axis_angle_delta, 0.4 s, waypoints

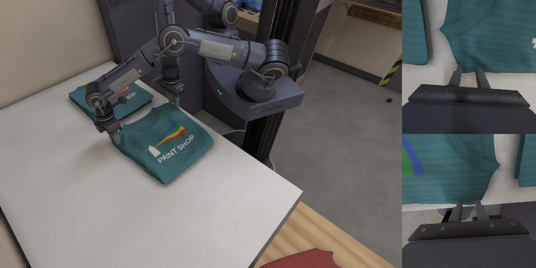R 364 -39 36, 0 -1 -100, 42 -91 1, 30. L 651 85 36, 0 0 -100, -43 90 0, 32. Base. Camera 551 779 756, -24 -61 -75, -93 36 0

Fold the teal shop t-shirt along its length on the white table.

right position: -0.1 0.0 -0.8; rotation: 0.93 -0.36 -0.02 0.1
left position: 0.0 0.0 -0.7
base: 0.0 0.0 0.0
